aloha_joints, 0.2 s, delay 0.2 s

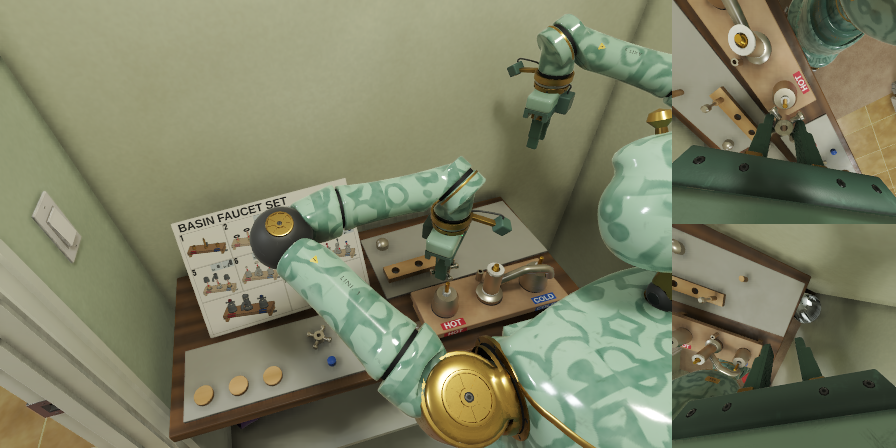R joints 123 26 -94 71 -119 130 -37, 565 -173 1140, 0 -1 -100, 59 -81 1, 32. L joints 121 37 -95 127 -105 104 -78, 366 120 1037, 1 0 -100, -72 69 -1, 29. Torso joints 281. Base. Camera -97 381 1675, 71 -9 -70, -23 -97 -10
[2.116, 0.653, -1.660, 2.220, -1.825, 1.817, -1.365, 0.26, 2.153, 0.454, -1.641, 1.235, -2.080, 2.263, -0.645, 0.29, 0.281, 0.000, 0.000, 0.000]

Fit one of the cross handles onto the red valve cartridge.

[2.091, 0.647, -1.670, 2.221, -1.840, 1.799, -1.350, 0.19, 2.153, 0.454, -1.640, 1.236, -2.080, 2.262, -0.644, 0.29, 0.281, 0.000, 0.000, 0.000]
